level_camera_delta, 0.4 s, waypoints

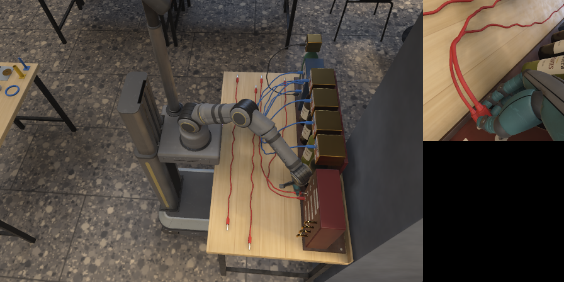R 303 1344 558, 16 89 -43, 6 42 90, 10, tips 14 27 105, 19 49 106, 3 49 105. Base. Camera 1476, -5 85 52, 100 5 0

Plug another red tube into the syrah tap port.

R516501499499497494490t501515495i498488496m501496498 B500500500
